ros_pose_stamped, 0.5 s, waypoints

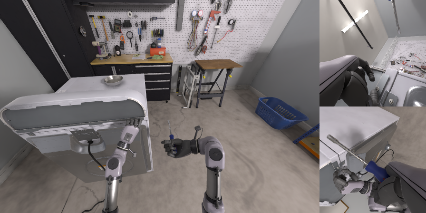R 529 -8 927, 5 94 33, 16 31 -94, 0, tips 19 63 106, 21 39 65, 5 38 65, -11 33 58, -27 36 53. L 678 143 908, 100 3 -8, -8 57 -82, 9, tips 16 -29 108, 22 -63 109, 5 -43 74, -11 -40 66, -27 -38 60. Base. Head 0 40. Camera 245 0 1385, 77 0 -64, 0 -100 0
right_pose: {position: {x: 0.5293, y: -0.0084, z: 0.9265}, orientation: {x: -0.580, y: -0.026, z: -0.080, w: 0.810}}
right_gripper: {position: 0.0000}
right_thumb: {thumb_x: 0.0189, thumb_y: 0.0634, thumb_z: 0.1061}
right_index: {index_x: 0.0214, index_y: 0.0390, index_z: 0.0649}
right_middle: {middle_x: 0.0050, middle_y: 0.0384, middle_z: 0.0649}
right_ring: {ring_x: -0.0108, ring_y: 0.0328, ring_z: 0.0582}
right_little: {little_x: -0.0268, little_y: 0.0356, little_z: 0.0527}
left_pose: {position: {x: 0.6784, y: 0.1429, z: 0.9082}, orientation: {x: -0.350, y: 0.645, z: -0.307, w: 0.606}}
left_gripper: {position: 0.0090}
left_thumb: {thumb_x: 0.0158, thumb_y: -0.0291, thumb_z: 0.1082}
left_index: {index_x: 0.0223, index_y: -0.0630, index_z: 0.1094}
left_middle: {middle_x: 0.0050, middle_y: -0.0432, middle_z: 0.0743}
left_ring: {ring_x: -0.0113, ring_y: -0.0400, ring_z: 0.0657}
left_little: {little_x: -0.0271, little_y: -0.0378, little_z: 0.0597}
base: {forward: 0.0000, left: 0.0000, turn_left: 0.000}
head: {pan: 0.001, tilt: 0.698}

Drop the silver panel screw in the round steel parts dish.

right_pose: {position: {x: 0.5294, y: -0.0083, z: 0.9267}, orientation: {x: -0.580, y: -0.026, z: -0.080, w: 0.810}}
right_gripper: {position: 0.0004}
right_thumb: {thumb_x: 0.0253, thumb_y: 0.0840, thumb_z: 0.0875}
right_index: {index_x: 0.0208, index_y: 0.0351, index_z: 0.0641}
right_middle: {middle_x: 0.0050, middle_y: 0.0422, middle_z: 0.0602}
right_ring: {ring_x: -0.0108, ring_y: 0.0343, ring_z: 0.0565}
right_little: {little_x: -0.0267, little_y: 0.0368, little_z: 0.0519}
left_pose: {position: {x: 0.7016, y: 0.1453, z: 0.9069}, orientation: {x: -0.350, y: 0.645, z: -0.307, w: 0.606}}
left_thumb: {thumb_x: 0.0157, thumb_y: -0.0293, thumb_z: 0.1081}
left_index: {index_x: 0.0223, index_y: -0.0632, index_z: 0.1095}
left_middle: {middle_x: 0.0050, middle_y: -0.0431, middle_z: 0.0743}
left_ring: {ring_x: -0.0113, ring_y: -0.0400, ring_z: 0.0656}
left_little: {little_x: -0.0269, little_y: -0.0380, little_z: 0.0597}
base: {forward: 0.0000, left: 0.0002, turn_left: 0.000}
